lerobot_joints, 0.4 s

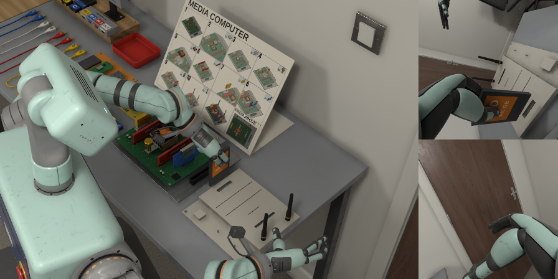R joints 1 14 -12 144 11 -72 111, 440 -177 257, 72 60 -34, 67 -73 11, 81, tips 13 -10 103, 18 89 104, 3 90 105. L joints 30 61 -37 118 75 -53 -18, 458 185 123, 43 4 -90, -24 97 -8, 2, tips 13 -31 104, 17 -46 105, 4 -46 105. Torso joints 290. Base. Camera -85 -733 1306, 34 61 -72, 88 -48 1
{"right_j1.pos": 0.7, "right_j2.pos": 13.6, "right_j3.pos": -11.8, "right_j4.pos": 143.5, "right_j5.pos": 11.0, "right_j6.pos": -71.9, "right_j7.pos": 111.2, "right_grip.pos": 100, "right_thumb_x.pos": 12.6, "right_thumb_y.pos": -10.3, "right_thumb_z.pos": 103.3, "right_index_x.pos": 17.8, "right_index_y.pos": 89.0, "right_index_z.pos": 104.3, "right_middle_x.pos": 3.4, "right_middle_y.pos": 89.6, "right_middle_z.pos": 105.3, "left_j1.pos": 30.3, "left_j2.pos": 61.1, "left_j3.pos": -37.3, "left_j4.pos": 118.3, "left_j5.pos": 75.1, "left_j6.pos": -53.2, "left_j7.pos": -17.6, "left_grip.pos": 3, "left_thumb_x.pos": 12.9, "left_thumb_y.pos": -31.0, "left_thumb_z.pos": 104.3, "left_index_x.pos": 17.5, "left_index_y.pos": -46.0, "left_index_z.pos": 105.3, "left_middle_x.pos": 3.7, "left_middle_y.pos": -46.1, "left_middle_z.pos": 105.5, "t1.pos": 289.6, "forward.pos": 0.0, "left.pos": 0.0, "turn_left.pos": 0.0}

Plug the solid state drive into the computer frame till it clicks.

{"right_j1.pos": 0.8, "right_j2.pos": 13.6, "right_j3.pos": -11.8, "right_j4.pos": 143.4, "right_j5.pos": 11.0, "right_j6.pos": -72.0, "right_j7.pos": 111.2, "right_grip.pos": 100, "right_thumb_x.pos": 12.6, "right_thumb_y.pos": -10.3, "right_thumb_z.pos": 103.3, "right_index_x.pos": 17.8, "right_index_y.pos": 89.0, "right_index_z.pos": 104.3, "right_middle_x.pos": 3.4, "right_middle_y.pos": 89.6, "right_middle_z.pos": 105.3, "left_j1.pos": 22.0, "left_j2.pos": 70.5, "left_j3.pos": -34.1, "left_j4.pos": 118.0, "left_j5.pos": 83.2, "left_j6.pos": -43.6, "left_j7.pos": -31.5, "left_grip.pos": 0, "left_thumb_x.pos": 13.7, "left_thumb_y.pos": -42.3, "left_thumb_z.pos": 99.8, "left_index_x.pos": 17.0, "left_index_y.pos": -39.5, "left_index_z.pos": 102.8, "left_middle_x.pos": 3.9, "left_middle_y.pos": -41.6, "left_middle_z.pos": 103.5, "t1.pos": 289.6, "forward.pos": 0.0, "left.pos": 0.0, "turn_left.pos": 0.0}
